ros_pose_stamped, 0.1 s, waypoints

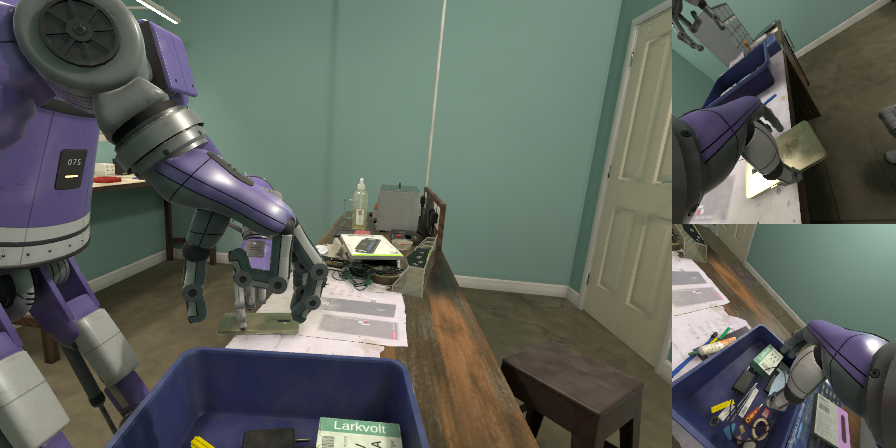R 481 -265 192, 0 0 -100, 94 34 0, 72, tips 15 3 125, 24 91 126, 7 90 125, -10 40 66. L 346 46 25, 0 -2 -100, -26 97 -2, 47, tips 16 -5 125, 15 -89 125, 6 -45 64, -10 -43 57. Base. Camera 598 -549 329, -15 97 -20, 99 16 5
right_pose: {position: {x: 0.4806, y: -0.2651, z: 0.1917}, orientation: {x: 0.573, y: 0.820, z: 0.001, w: 0.001}}
right_gripper: {position: 0.0723}
right_thumb: {thumb_x: 0.0148, thumb_y: 0.0032, thumb_z: 0.1246}
right_index: {index_x: 0.0237, index_y: 0.0906, index_z: 0.1256}
right_middle: {middle_x: 0.0066, middle_y: 0.0904, middle_z: 0.1251}
right_ring: {ring_x: -0.0099, ring_y: 0.0399, ring_z: 0.0661}
left_pose: {position: {x: 0.3457, y: 0.0460, z: 0.0247}, orientation: {x: 0.130, y: -0.992, z: 0.009, w: 0.000}}
left_gripper: {position: 0.0470}
left_thumb: {thumb_x: 0.0156, thumb_y: -0.0049, thumb_z: 0.1246}
left_index: {index_x: 0.0151, index_y: -0.0891, index_z: 0.1249}
left_middle: {middle_x: 0.0061, middle_y: -0.0447, middle_z: 0.0643}
left_ring: {ring_x: -0.0103, ring_y: -0.0425, ring_z: 0.0574}
base: {forward: 0.0000, left: 0.0000, turn_left: 0.000}

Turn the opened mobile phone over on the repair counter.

right_pose: {position: {x: 0.4805, y: -0.2651, z: 0.1917}, orientation: {x: 0.574, y: 0.819, z: 0.004, w: -0.001}}
right_gripper: {position: 0.0720}
right_thumb: {thumb_x: 0.0147, thumb_y: 0.0033, thumb_z: 0.1246}
right_index: {index_x: 0.0237, index_y: 0.0905, index_z: 0.1256}
right_middle: {middle_x: 0.0066, middle_y: 0.0902, middle_z: 0.1251}
right_ring: {ring_x: -0.0099, ring_y: 0.0395, ring_z: 0.0660}
left_pose: {position: {x: 0.3328, y: 0.0427, z: 0.0347}, orientation: {x: 0.130, y: -0.992, z: 0.009, w: 0.001}}
left_gripper: {position: 0.0574}
left_thumb: {thumb_x: 0.0156, thumb_y: 0.0041, thumb_z: 0.1246}
left_index: {index_x: 0.0151, index_y: -0.0980, index_z: 0.1259}
left_middle: {middle_x: 0.0061, middle_y: -0.0437, middle_z: 0.0703}
left_ring: {ring_x: -0.0103, ring_y: -0.0415, ring_z: 0.0624}
base: {forward: 0.0000, left: -0.0001, turn_left: 0.000}
